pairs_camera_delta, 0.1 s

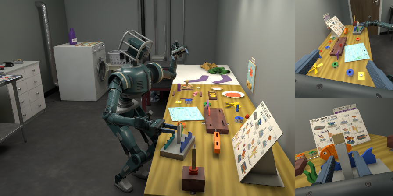R 143 169 1376, 91 12 -40, -42 31 -85, 42. L 280 -341 2146, 12 56 -82, -89 43 17, 110. Base. Camera 709, -3 -95 -32

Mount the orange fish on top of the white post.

R: position x=-26 y=-14 z=+1 rotation rx=+3.8 ry=+0.9 rz=+1.8 grip=+4 | L: position x=+0 y=+0 z=+0 | base forward=+0 left=+0 turn_left=+0.0
